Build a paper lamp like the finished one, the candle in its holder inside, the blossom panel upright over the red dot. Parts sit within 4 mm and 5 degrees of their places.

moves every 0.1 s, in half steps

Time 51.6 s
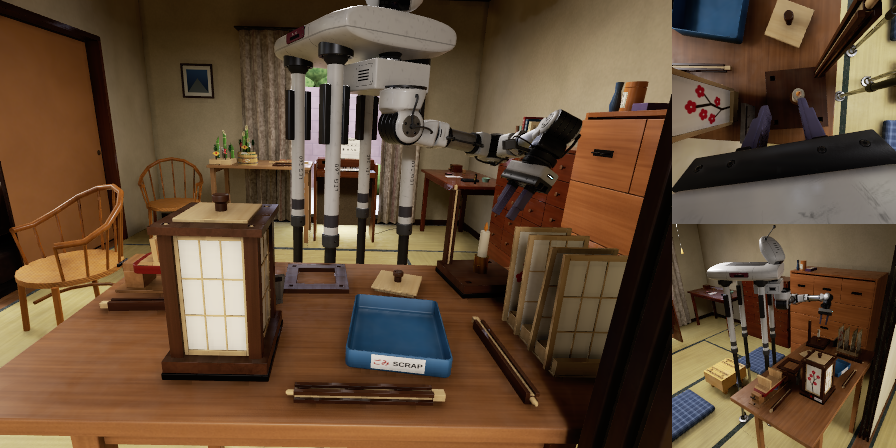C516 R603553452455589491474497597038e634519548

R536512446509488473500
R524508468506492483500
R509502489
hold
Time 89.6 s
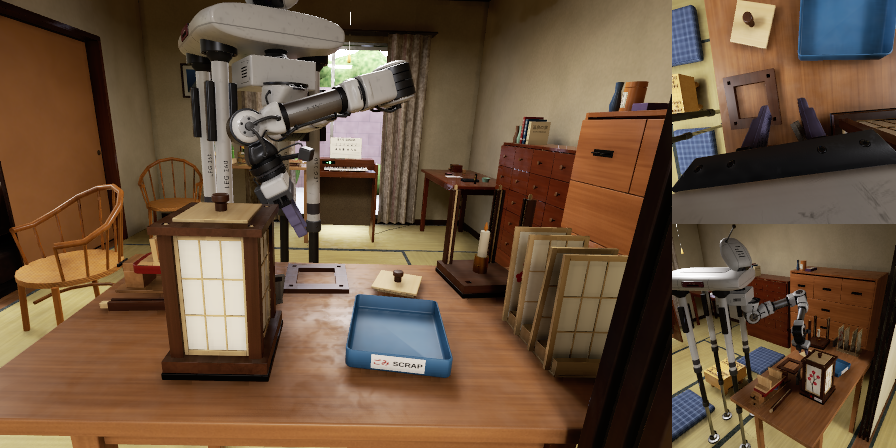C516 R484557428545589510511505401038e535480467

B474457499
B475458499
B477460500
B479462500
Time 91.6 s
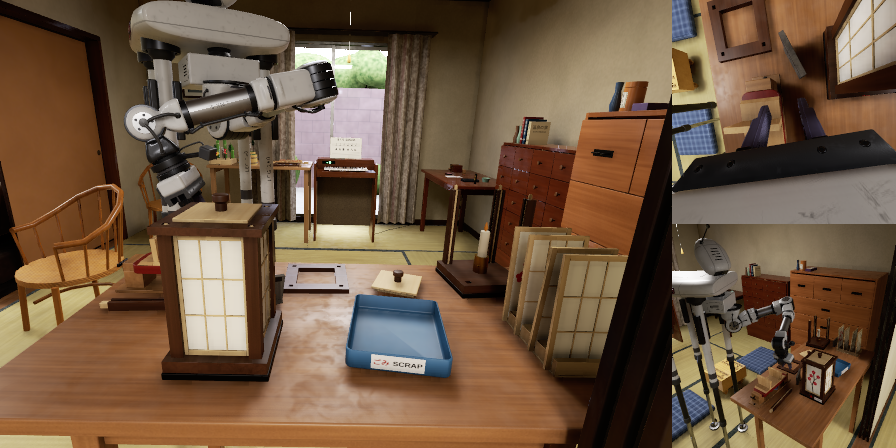C516 R436558426540591510510506401038e491481464

R402514477500500520500
R398514477500500522500
R396518477500500522503
R398524475500500520500
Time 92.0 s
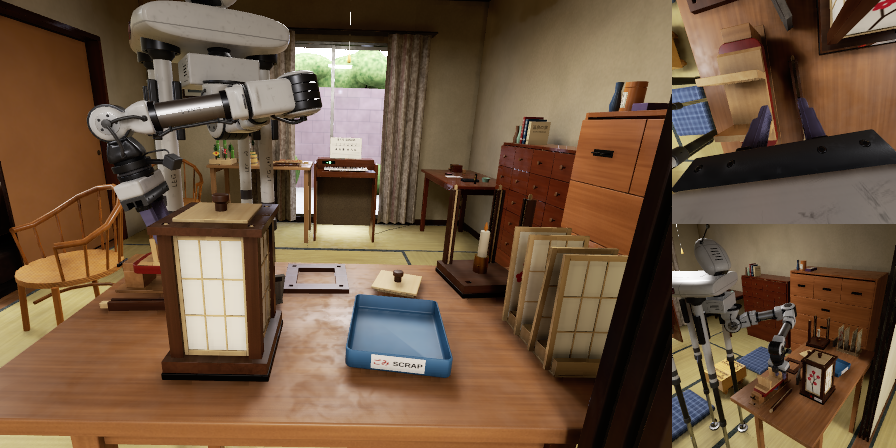C516 R414562421525596510509508401038e482488453

R400532477500500522500
R410544478500500522500
R422558482500500522500
R445576486500500520500
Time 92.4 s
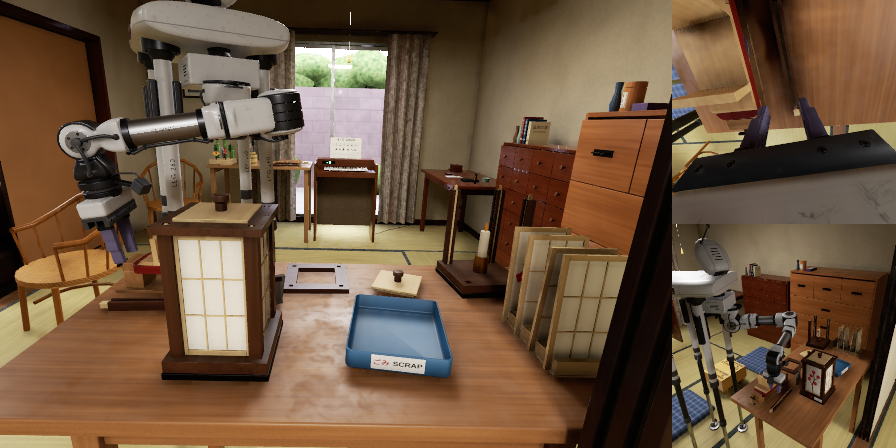C516 R396572417511599511508510401041e474497445

R467586492500500520500
R486580497500500516500e511566509
R496562500500500514500e515554514
R500536500
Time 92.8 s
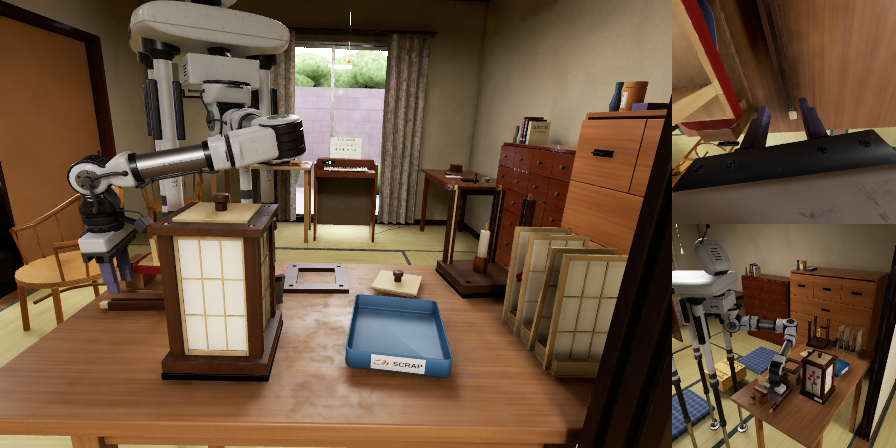C516 R393587417500599512507512401041e474510446

R500512500
hold
hold
R500526498498500500500
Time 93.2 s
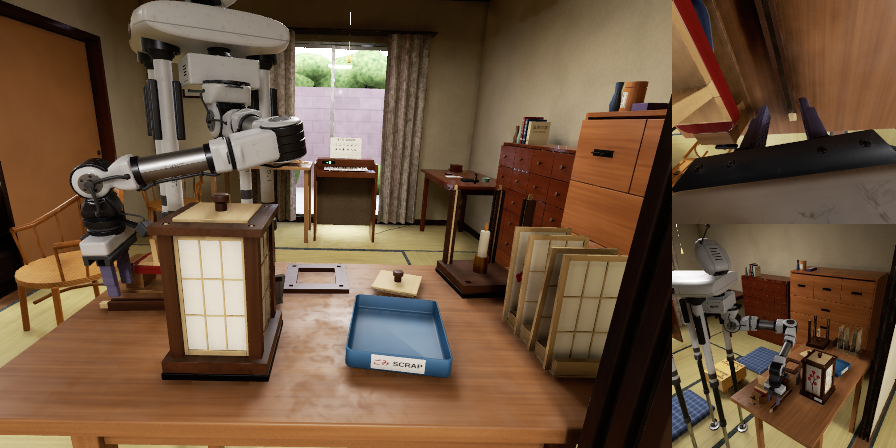C516 R393588417499599511507511401041e475511447

R498550496
R498554496
R500538498
R502520500
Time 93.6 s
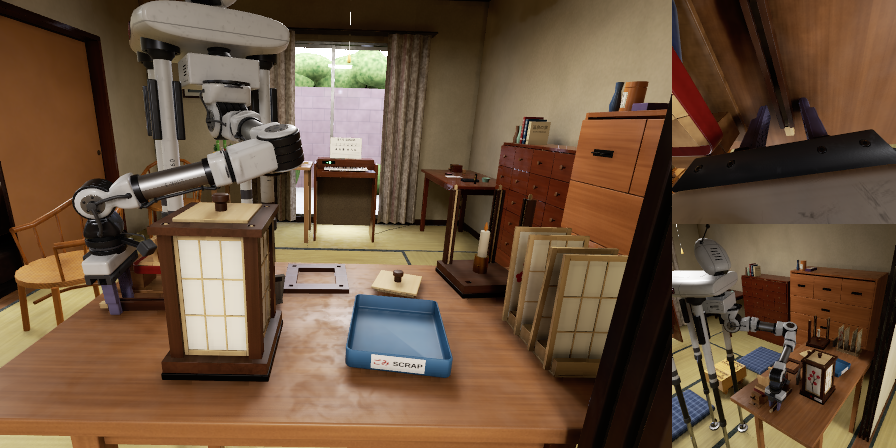C516 R393597416499599511507511401041e473516446

hold
hold
R500502500500500500460
hold
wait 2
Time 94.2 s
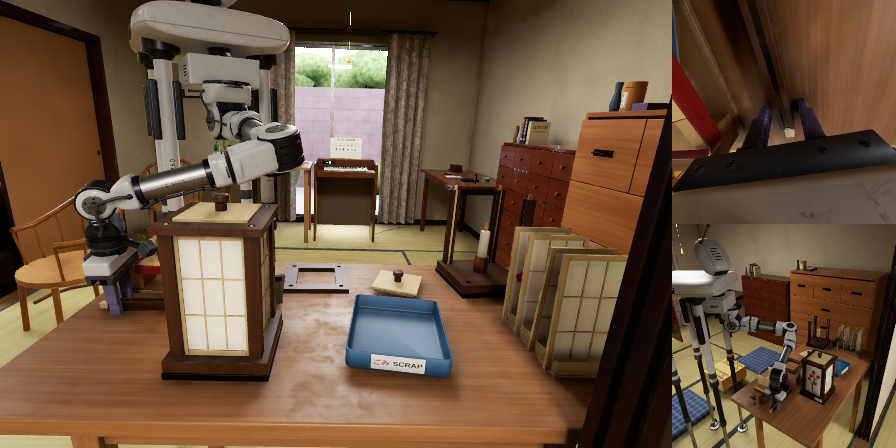C516 R393598416499599510507510401030e473516446

hold
hold
R500496500
R500478500
